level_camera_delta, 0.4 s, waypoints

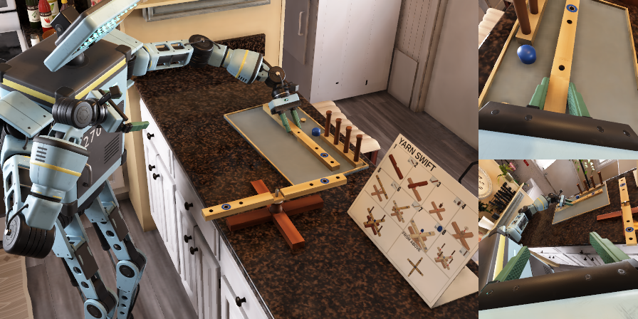R -286 799 1354, 51 40 76, 66 39 -64, 110. L 215 1182 1879, 34 70 -62, -88 1 -47, 34. Base. Camera 1209, 0 58 82, 100 -1 0

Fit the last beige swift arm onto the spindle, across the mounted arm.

R500500500 L500462497500500500466 B500500500
